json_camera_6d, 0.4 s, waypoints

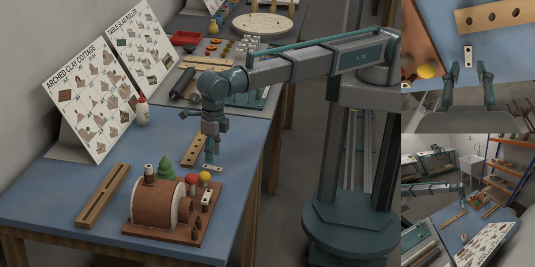R 36 63 1623, 1 86 51, 37 -48 80, 38. Base. Camera 942, 0 -86 -51
{"arm": {"position": [0.036, 0.063, 1.623], "rotation": [-0.929, -0.183, 0.322, 0.370, -0.476, 0.798], "gripper": 0.038}, "base": [0.000, 0.000, 0.000]}

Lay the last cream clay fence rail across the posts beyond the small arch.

{"arm": {"position": [0.036, 0.099, 1.646], "rotation": [-0.924, -0.190, 0.332, 0.382, -0.473, 0.794], "gripper": 0.038}, "base": [0.000, 0.000, 0.000]}
